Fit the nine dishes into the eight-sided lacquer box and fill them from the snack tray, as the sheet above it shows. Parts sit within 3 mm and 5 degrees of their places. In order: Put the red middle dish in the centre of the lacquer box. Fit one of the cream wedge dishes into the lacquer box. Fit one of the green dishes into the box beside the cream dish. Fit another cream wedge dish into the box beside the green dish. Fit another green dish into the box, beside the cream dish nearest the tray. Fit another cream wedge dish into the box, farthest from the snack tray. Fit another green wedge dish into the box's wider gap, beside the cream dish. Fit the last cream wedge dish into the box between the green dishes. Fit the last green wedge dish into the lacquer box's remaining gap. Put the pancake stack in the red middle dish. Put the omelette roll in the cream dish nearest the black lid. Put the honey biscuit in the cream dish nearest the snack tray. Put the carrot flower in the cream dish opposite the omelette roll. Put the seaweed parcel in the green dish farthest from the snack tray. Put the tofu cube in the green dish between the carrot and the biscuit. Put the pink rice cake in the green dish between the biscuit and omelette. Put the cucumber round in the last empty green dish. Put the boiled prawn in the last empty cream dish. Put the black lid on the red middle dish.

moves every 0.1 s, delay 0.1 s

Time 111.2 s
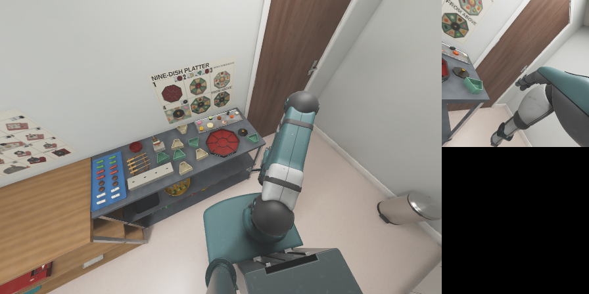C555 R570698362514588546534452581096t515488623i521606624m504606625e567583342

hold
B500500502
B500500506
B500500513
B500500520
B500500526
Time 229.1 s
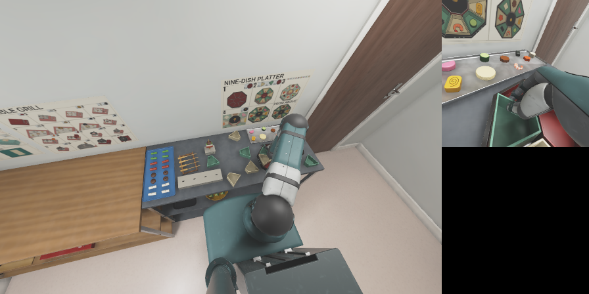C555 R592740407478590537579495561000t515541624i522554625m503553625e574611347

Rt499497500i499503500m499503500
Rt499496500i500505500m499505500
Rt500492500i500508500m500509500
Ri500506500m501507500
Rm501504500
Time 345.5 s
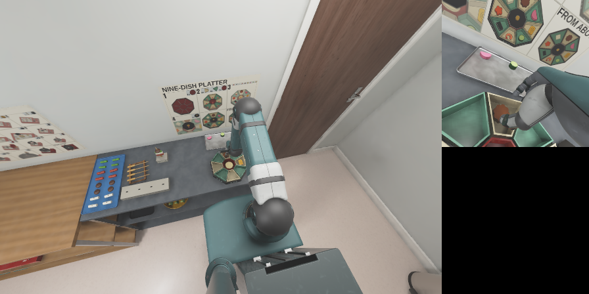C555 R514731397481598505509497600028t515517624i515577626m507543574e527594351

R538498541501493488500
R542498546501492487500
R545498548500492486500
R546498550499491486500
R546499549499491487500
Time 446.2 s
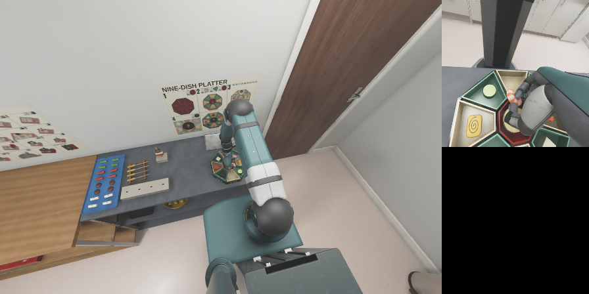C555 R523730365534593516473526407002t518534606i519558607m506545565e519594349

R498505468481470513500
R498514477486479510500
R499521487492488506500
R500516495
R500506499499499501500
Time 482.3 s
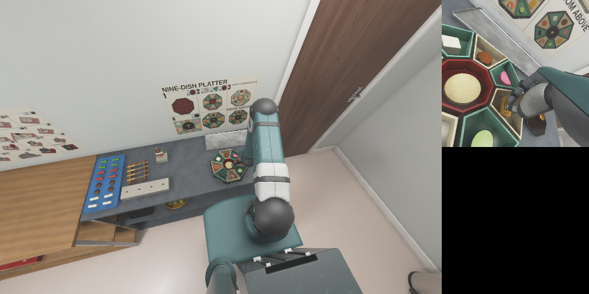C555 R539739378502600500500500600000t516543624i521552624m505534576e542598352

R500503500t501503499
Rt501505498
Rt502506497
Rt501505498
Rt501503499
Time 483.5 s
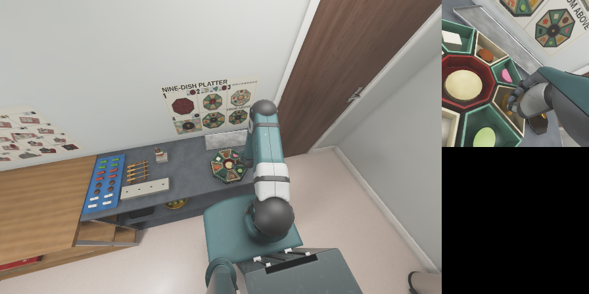C555 R540739378503600500500500600000t516543623i522553624m505534576e542599352

hold
R501501498500499499500
R502501497
hold
hold
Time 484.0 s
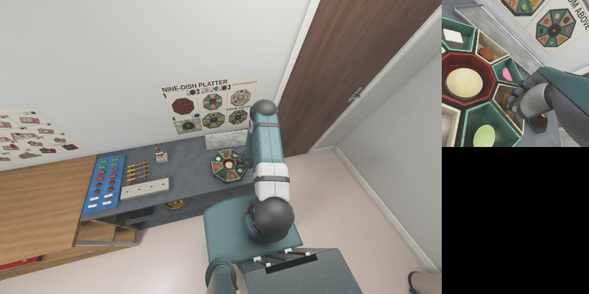C555 R540739377503600500499500600000t516543623i522553624m505534576e543599352

hold
R500496500
R500491500501500500500
R500487500
R500487500
R500492500
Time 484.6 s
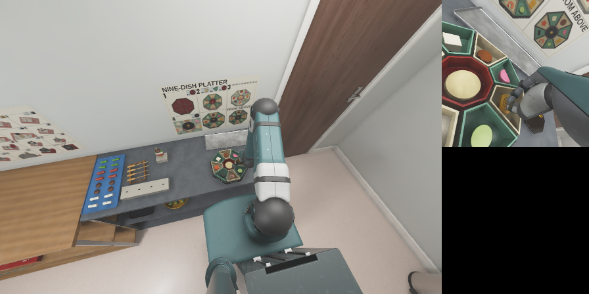C555 R540736377503600501500499600000t515543623i522552623m505534576e543596351

R500497500500501500500
hold
hold
R500500500500500500500
R498498500
R494491499500500501500
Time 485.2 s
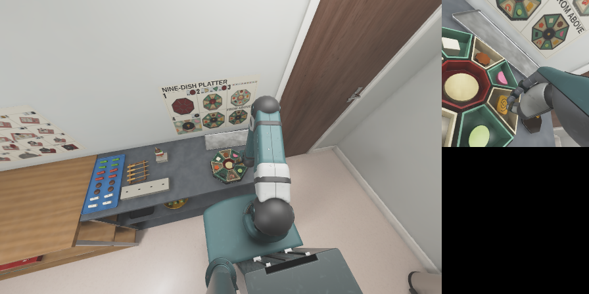C555 R540734377503600501500499600000t515543623i522552623m505534576e543594351

R484487496500500503500
R466490493500500507500
R455499490499500509500
R458511491499500508500
R469520493500500506500
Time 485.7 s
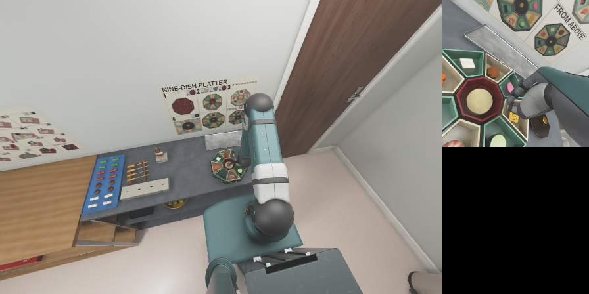C555 R528731374495600500500500600000t515543623i522552623m505534576e534590350

R484524496500500504500
R494520499
R498513500
R499506500
Rt501503499
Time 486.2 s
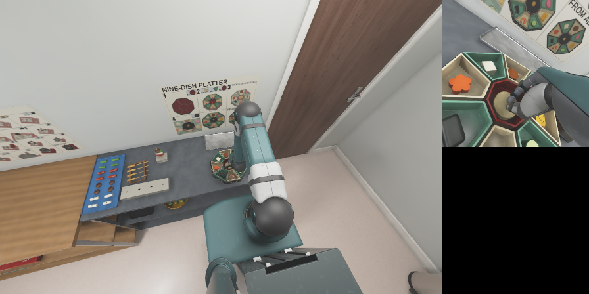C555 R520740372489599500500500600000t515543623i522552623m505534576e528600352

hold
hold
R499501499
R498501498
hold
Rt501502500
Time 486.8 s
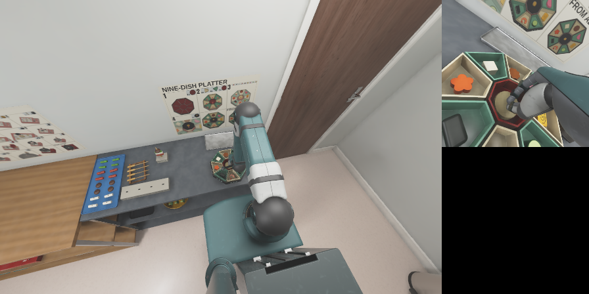C555 R519741372489599500500500600000t515543623i522552623m505534576e527601352

R500501499
hold
R500500499
R500495499
R500489499
R500485500t501503499
R500486500
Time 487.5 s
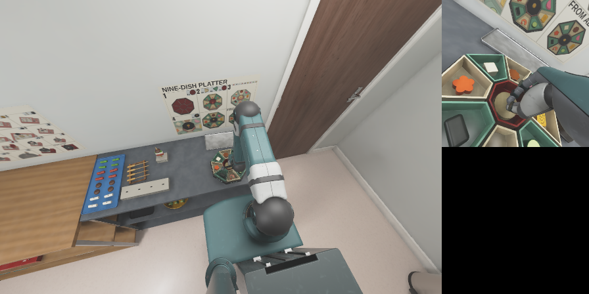C555 R519738371489599500500500600000t515542624i521552623m505534576e527599351

R500491500
hold
hold
hold
R500491500
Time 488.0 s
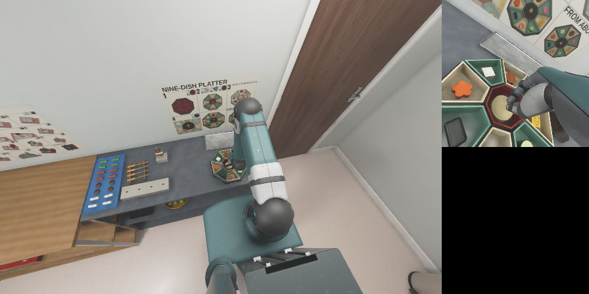C555 R519735372489599500500500600000t515542623i521552623m505534576e527595350

R501483500
R501479500
R500481500
R499488500
hold
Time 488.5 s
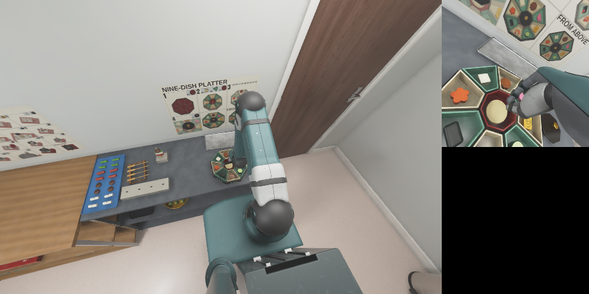C555 R519726372489599500500500600000t515542623i521552623m505534576e528586348

hold
R500500500
hold
Rt501502499i499496498
Rt501494501i500507502m500501500
Rt499476504i500525505m501502500
Rt499457502i498542503m501507499
Rt499454498i496541499m501506500
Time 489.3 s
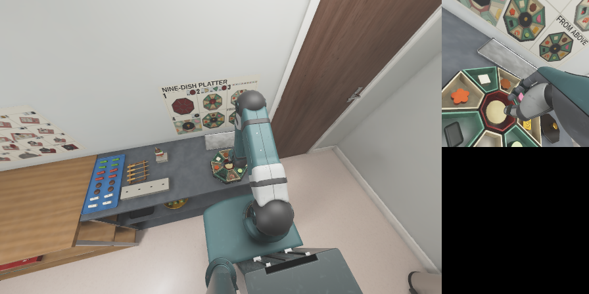C555 R519726371489599500500500600009t515528626i521568628m506536576e528586347

Rt501468496i495529496m500505500
Ri496514496m500503499
hold
hold
R514501505500502499500t499507501i499491501m500501500
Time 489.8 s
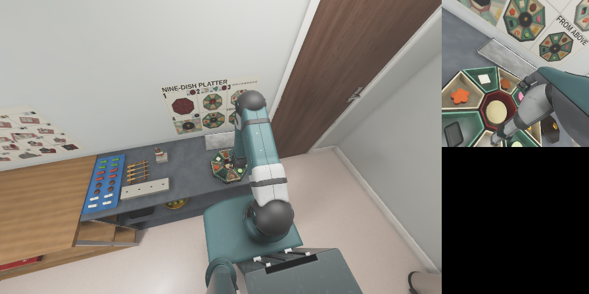C555 R519726371489599500500500600069t516488623i516603625m506543574e528586347

R528503511500504497500t499511501i499487501
R543505517500506496500t500514501
R553506520500507495500t500512500
R560506522500508495500t500511500i500494499
R562506523500508495500t500512500i500491500
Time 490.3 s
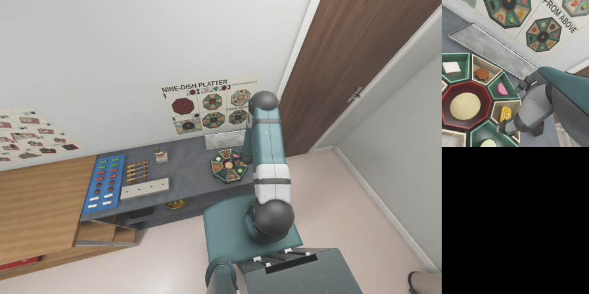C555 R538728379495600500509500600047t515505625i515589626m506544575e539587349

R562507523499507495500t500511500i500490500
R558509521499507495500t500510500i500489500
R542514514t500500499i500498500
R524518507500503498500t501510498i502488498m500500498
R511513502t500502500i500496500m500500499
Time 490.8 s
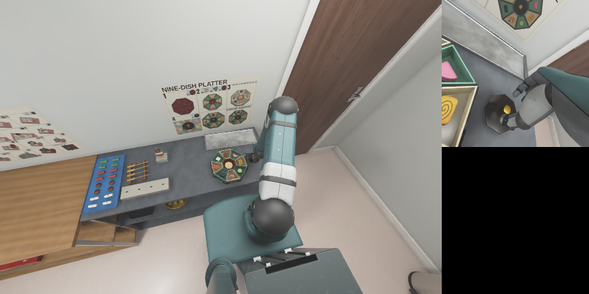C555 R564735389502600499521500598027t515518624i515575626m506544574e558595349

Rt500503501m500500501
R502500500t500504500i500495499m500500501
Rt500501500i500500499
Ri500501500
hold
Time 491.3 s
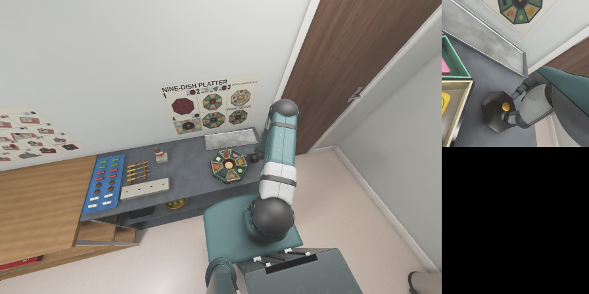C555 R566736389502600499521500598019t515523624i516570625m506544574e559596349

R500502500
R500506500
R501510501
R501511500
R500510500
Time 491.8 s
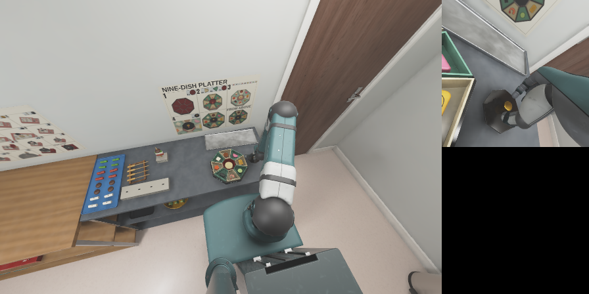C555 R566739389502600499521500598021t515522624i515572625m506544574e560599350

R500509500
R500506500
R500503500
R500501500
hold
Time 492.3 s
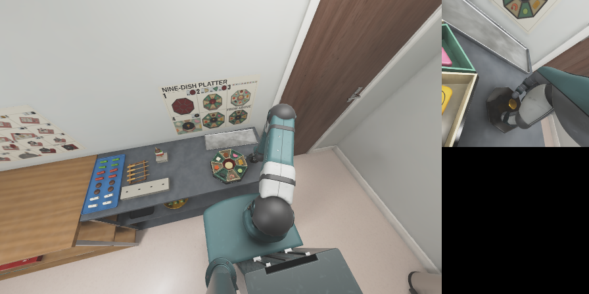C555 R566742389502600499521500598021t515522624i515572625m506544574e560602350

hold
Rt500504500i500495500
hold
Rt500504500i500495500
Rt500504500i500495500
Ri500495500
Rt500503500i500495500
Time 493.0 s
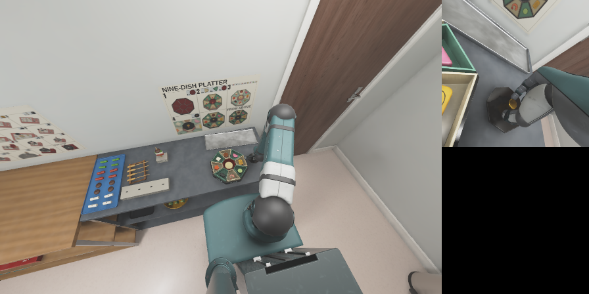C555 R566742389502600499521500598012t516527624i515565626m506544574e560602350

Rt499504500i500494500
Ri500494500
Rt500499500i500498499
Rt501503499i501495498m500500499
Rt501508498i501492497m500500497
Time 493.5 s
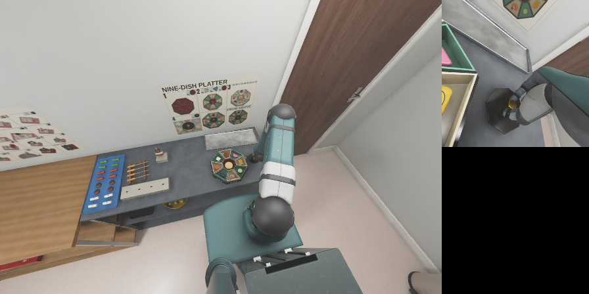C555 R566742389502600499521500598009t515528625i515560626m506544574e560602351

Rt501512497i501491497
Rm500500497
Ri502490497m500500497
Rm500500497
Rm500500497
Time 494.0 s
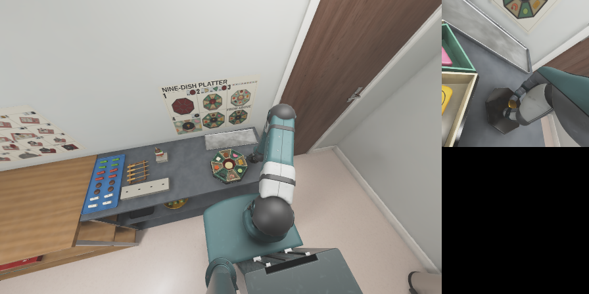C555 R566742389502600499521500598007t515530624i516559625m506544570e560602350

hold
R500496500m500500497
R500489500
R500481500m500500497
R500474499
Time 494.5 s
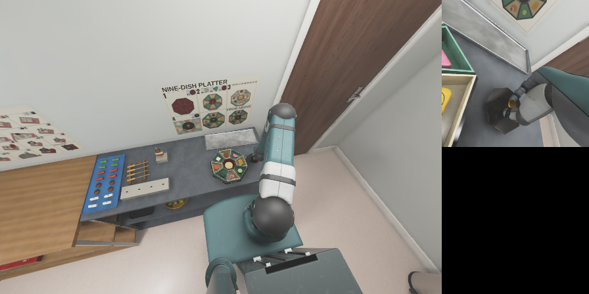C555 R566739389502600499521500598007t515530624i516559625m507544566e559598350

R496469499m500501497
R489466497499498500500
R474473493496494500500
R455487487493489501500
R441498483492486501500
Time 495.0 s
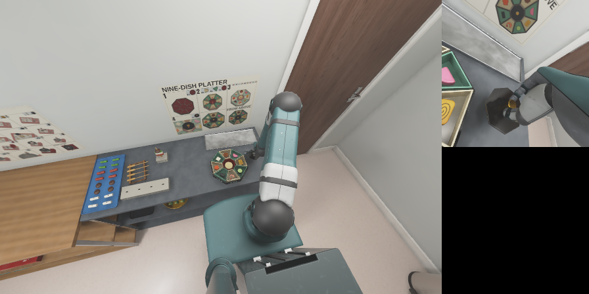C555 R561725388502600498517502598007t515530624i516559625m507545563e555585346

R436502483492485501500
R437503483491485501500
R437502483491486501500
R444502485493487501500
R453502487494490500500
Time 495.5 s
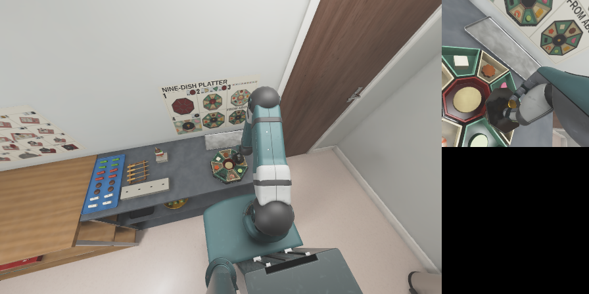C555 R528726378504598482489518598007t515530624i516559625m507545563e532581346

R468502491496493500500
R484500496
R494500499t502511497i501491497
hold
hold
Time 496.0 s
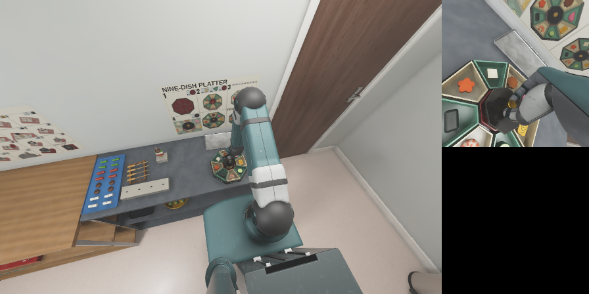C555 R518726374505598479481522596007t515530624i516559625m507545563e526581345

R499500500500500500500
hold
hold
hold
R500504500499499499500
R500508500498498499500
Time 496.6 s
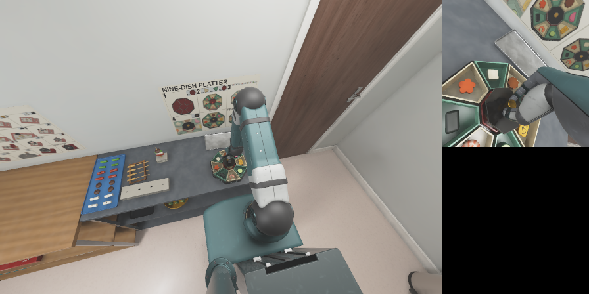C555 R517727374506597478481523595007t516530624i516560625m507545563e526582346

R500509501498498499500
R500507502
R500504503501500500500
R500502503504500501500
R500503499510500502500
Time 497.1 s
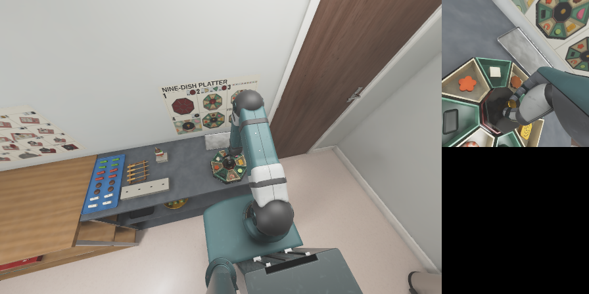C555 R517730375507597478479523595007t516530624i516560625m507545563e526585347

R501505495515500502500
R501506493516500503500
R501505493514500502500
R501504495509500501500
R501502497
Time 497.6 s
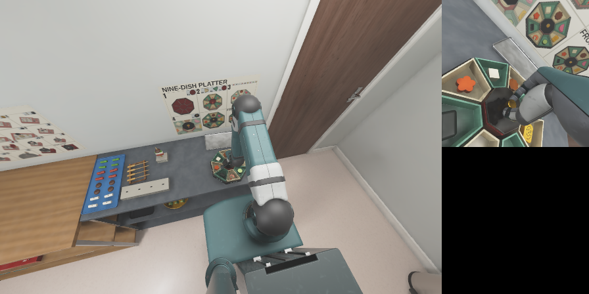C555 R517732374503600501479500598007t516530624i516560625m507545563e525591349

R500501498501500500500
R500500499
hold
hold
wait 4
Rt500505499i500495499
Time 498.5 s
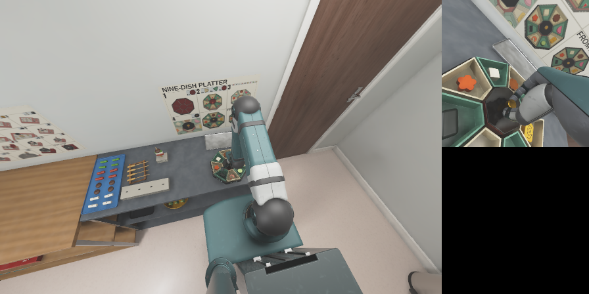C555 R517733373503600503479498598007t516530624i516560625m507545563e525592349

Rt500499500i500499500
Rt500498500i500502500
Rt500496500i500504500
Rt500493500i500510500m500500502
Rm500497504
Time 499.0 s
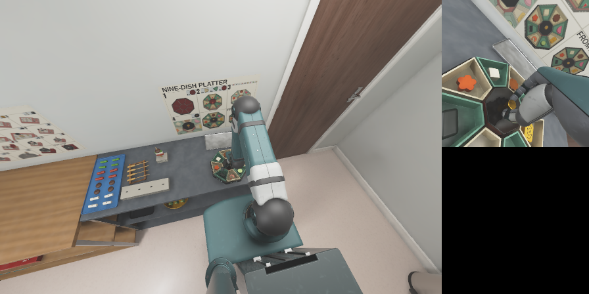C555 R517733373503600503479498598012t516527624i516563626m507545563e525592349

Rt500498500m500500505
Rt499500500m500500506
R501497500m500500506
R501491500m500500505
R500486500m500500504
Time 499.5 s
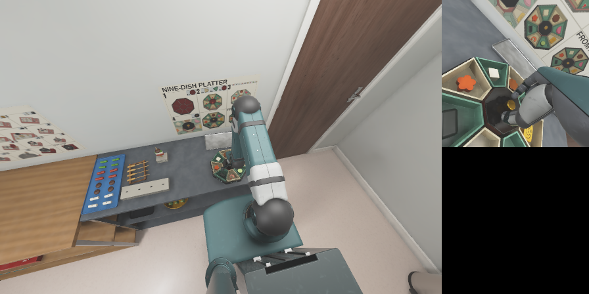C555 R518731373503600503479498598019t515523624i516571626m507544572e525591349

R500484499
R500487500
hold
hold
hold
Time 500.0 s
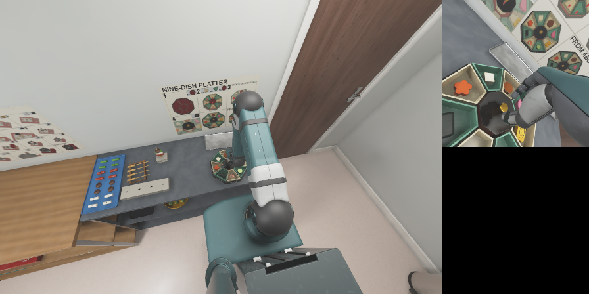C555 R518726373503600503479498598020t515523624i516571626m507544574e526586347

R500490500
R502480500
R512471499499503500500
R526468497499508500500
R545477494499513501500
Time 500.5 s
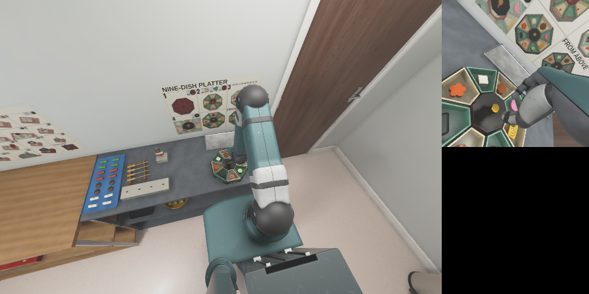C555 R523716373503600502484499599019t515523624i516571626m507544574e530575342

R561490492498518501500
R569497491498520500500
R572498489498520500500
R572498487498520500500
R572498485498520500500
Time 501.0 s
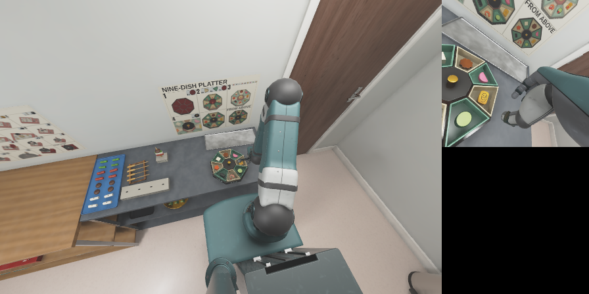C555 R555712367501600498518502598019t515523624i516571626m507544574e553571339

R571499484498519500500
R568499484498519500500
R558498485498516500500
R545498487499512500500
R527500492
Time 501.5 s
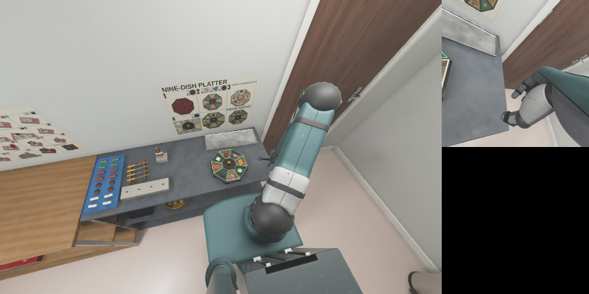C555 R585711360499600495546505589019t515523624i516571626m507544574e573569331

R512500496500502499500
hold
R501500499500500500500
Rt500498500i499502500
hold
hold
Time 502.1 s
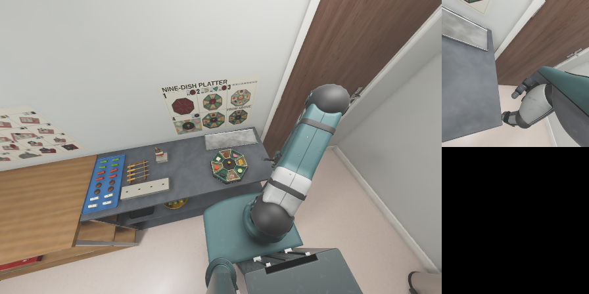C555 R588711359499600495548505588020t515523624i516571626m507544574e575569330

hold
hold
Rt500513501i505492501m499493498
Rt500514500i505489499
Rt500516499i504488498m499494499
Rt501515497i502487497m500497502
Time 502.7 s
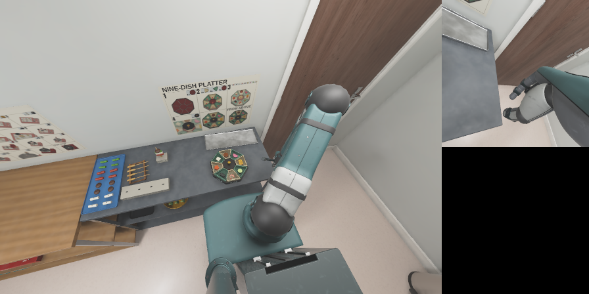C555 R588711359499600495548505588001t515534625i520562625m506537573e575569330

Ri501489498m500497503
Ri500490497
Ri500493498m500499501
Ri500494498
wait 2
R487505506501497501500
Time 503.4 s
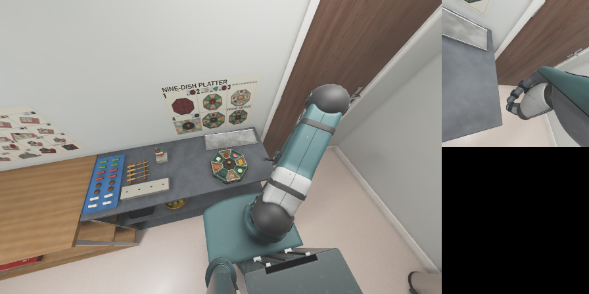C555 R588711359499600495548505588000t515542623i521552623m506534575e575569330

R471511512501494501500
R456517517502491502500
R446521521503490503500
R439523523504488503500
R437524524504487503500
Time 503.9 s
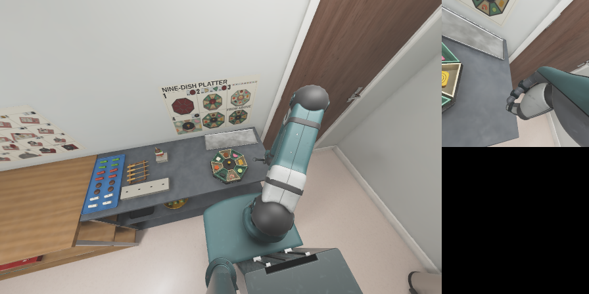C555 R572718366497600497537504593000t515542623i521552623m506534576e566576339

R437524524503488504500
R440523523502489504500
R455523517502491503500
R471523510
R486515504501498501500
